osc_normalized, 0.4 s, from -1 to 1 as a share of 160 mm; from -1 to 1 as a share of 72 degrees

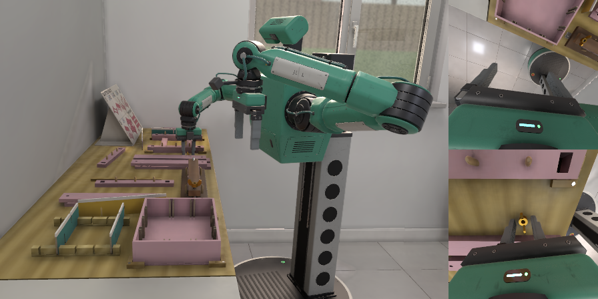R 359 -358 17, 0 0 -100, -100 2 0, 33. L 373 434 275, -1 0 -100, 0 -100 0, 110. Base. Camera 718 1371 506, -28 -92 -25, -96 28 4

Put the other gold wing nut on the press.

[-0.002, 0.003, -0.012, 0.000, 0.000, 0.000, 0.40, 0.000, 0.000, 0.000, 0.000, 0.000, 0.000, -1.00, 0.000, 0.000, 0.000]
